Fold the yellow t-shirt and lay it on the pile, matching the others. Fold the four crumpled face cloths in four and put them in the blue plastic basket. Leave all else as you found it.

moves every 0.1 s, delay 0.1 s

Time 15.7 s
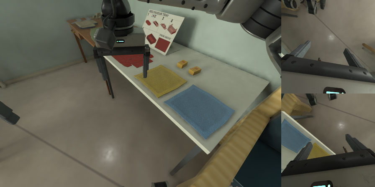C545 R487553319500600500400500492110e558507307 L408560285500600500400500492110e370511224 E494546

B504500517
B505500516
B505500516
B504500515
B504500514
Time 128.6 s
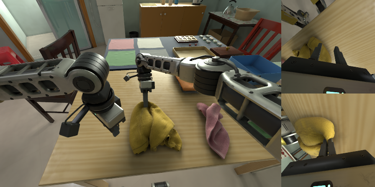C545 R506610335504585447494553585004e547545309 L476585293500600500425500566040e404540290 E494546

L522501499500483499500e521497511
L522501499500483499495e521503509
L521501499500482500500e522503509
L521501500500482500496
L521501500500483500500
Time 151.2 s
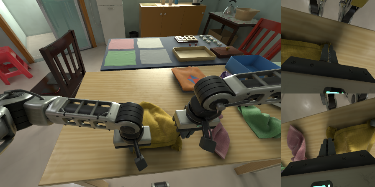C545 R538598292500600500400500493004e609530286 L492613287500600500400500493005e420557292 E494546

R502495505 L490477504
R501494506 L491477505
R500494507 L491478506
R499492509 L491478508
R498489511e496492503 L491478511
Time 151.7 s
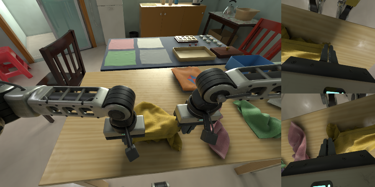C545 R539595295500600500400500493004e609529285 L487601289500600500400500493005e415551293 E494546

R497485514e495489504 L491477515
R496483517 L490476519
R496481520 L490475522
R496480522 L490476525
R495480523 L491478526
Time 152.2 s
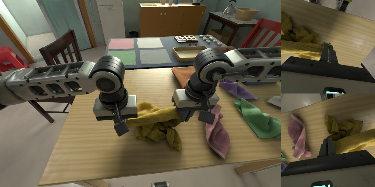C545 R537587304500600500400500493004e607524287 L482588298500600500400500493005e411543293 E494546

R495481524 L491479527
R495482525 L491481527
R495484525 L493484527
R495487526 L494486528e502489502
R495489527 L494488529e502488502
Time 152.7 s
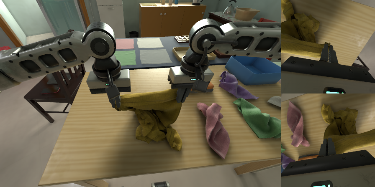C545 R535577317500600500400500493004e602520291 L478577313500600499400500493005e410536294 E494546

R495489530 L494489531
R495490533 L494490532
R495490534 L494490533
R494491532 L494491533
R495492530 L495492530
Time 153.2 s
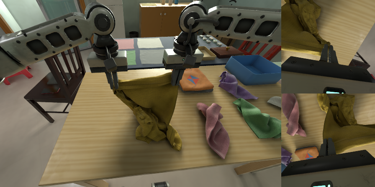C545 R532571334500600500400500493004e594518297 L475571330500600499400500493005e413531295 E494546

R496494527e484495508 L496493527
R496496521 L497496521
R497496516 L497498515
R499498508 L498498508
R500500503
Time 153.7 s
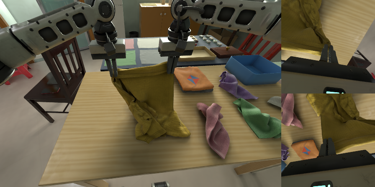C545 R530568347500600500400500493004e586516302 L473568343500600499400500493005e419529298 E494546

hold
hold
hold
hold
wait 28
R500504507502500500500 L499504507502500500500
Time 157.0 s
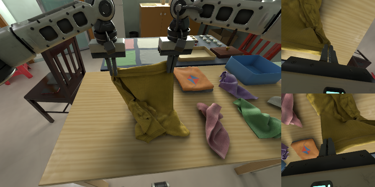C545 R530568347500600500400500493004e586516302 L473567343500600500400500493005e419529298 E494546

R499508515503500500500 L498509515504500500500
R498513521504500500500 L497513522505499500500
R497516525506500501500 L497516525506500501500
R498518528507500501500 L496519528507500501500
R498520530508500500500 L496520530508500501500
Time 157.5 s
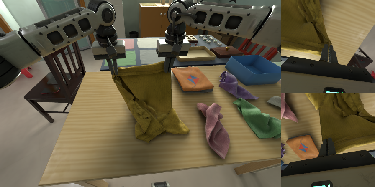C545 R529573356499600506400500493004e583519304 L472573352500600506400500493005e421530298 E494546

R497522530508500500500 L496521531508500501500
R497522529508500501500 L496522529508500501500e509506502
R498522527508501501500 L496522526508500501500
R498522523508500501500 L496521523508500501500
R499522519507500501500 L497523519507500500500
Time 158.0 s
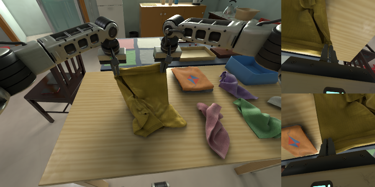C545 R528585372499598520400500493004e577525307 L470584367498598520400500493005e427535300 E494546

R499523516507500500500 L498524516507500500500
R499525516507500500500 L498525516507500501500
R499527515507500501500 L498527515507500501500
R499527514507500501500 L498527514507500501500
R499526513507500501500 L498526513507499500500
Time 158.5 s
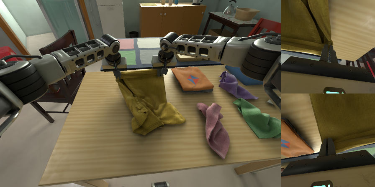C545 R528598381498595532400500493004e573533308 L469598377498595532400500493005e430542299 E494546

R499524511506500500500 L498524511506499500500
R500522509505500500500 L498522509506500501500
R499517507505500500500 L499517507505500501500
R500512505 L499513504503500500500
R500507502502501501500 L499506502
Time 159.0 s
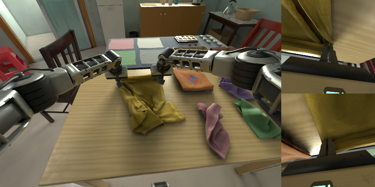C545 R527610387497591542400501492004e570540308 L468610382497590543400500493005e433549298 E494546

L500502501
R501500500500500500500
hold
hold
hold
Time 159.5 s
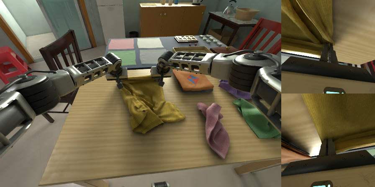C545 R527612387497590544400500493004e570541308 L468612383497590544400500493005e434550298 E494546

R500500501500500500524 L499500500500500500523
L499500501
hold
R499499500 L501499500
R499494500499500500500 L501494499
R499487499 L500488499499500500500e497491502
